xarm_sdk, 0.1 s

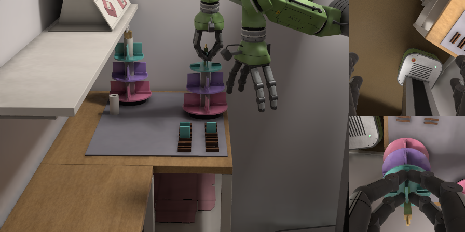R 455 -121 227, 0 -14 -99, 100 -9 2, 0, tips 18 -5 146, 18 8 146, -18 8 147, -18 -8 147. L 431 301 232, 0 0 -100, 30 -95 0, 126, tips 18 74 147, 18 -74 147, -18 -74 147, -18 74 147. Base. Camera 823 1598 721, -14 -92 -37, -99 15 -1
right.set_servo_cartesian([455.3, -121.1, 226.6, 179.1, 7.7, 84.8])
right.set_gripper_position(0)
right.move_thumb(18.4, -5.2, 146.2)
right.move_index(18.4, 7.7, 146.1)
right.move_middle(-18.4, 7.8, 147.3)
right.move_ring(-18.4, -8.1, 147.0)
left.set_servo_cartesian([430.7, 301.1, 231.6, 179.9, 0.1, 17.5])
left.set_gripper_position(850)
left.move_thumb(18.4, 74.0, 146.6)
left.move_index(18.4, -74.1, 146.5)
left.move_middle(-18.4, -74.1, 146.5)
left.move_ring(-18.4, 74.1, 146.5)
base.move(0.0, 0.0, 0.0)

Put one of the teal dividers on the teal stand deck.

right.set_servo_cartesian([455.5, -120.4, 222.0, 179.1, 7.7, 84.8])
right.move_thumb(18.4, -2.7, 145.0)
right.move_index(18.4, 4.5, 144.2)
right.move_middle(-18.4, 0.7, 144.4)
right.move_ring(-18.4, -0.9, 144.0)
left.set_servo_cartesian([430.9, 301.0, 231.6, 179.9, 0.1, 17.5])
